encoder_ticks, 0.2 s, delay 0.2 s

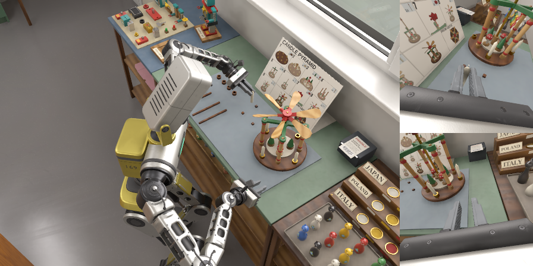R joints 70 47 -97 130 7 -39 69, 420 -2 141, 60 68 -42, 75 -66 0, 23. L joints 73 110 -109 86 3 51 65, 337 538 120, 78 -47 -42, -52 -85 0, 13. Torso joints 355. Base. Camera 368 -834 1508, -13 61 -78, 98 17 -4
2847,2582,947,3527,2128,1601,2836,23,2880,3294,812,3030,2082,2626,2791,13,355,0,0,2048

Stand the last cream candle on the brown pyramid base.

2846,2584,947,3529,2127,1600,2836,23,2880,3294,812,3032,2083,2623,2791,8,356,0,0,1932
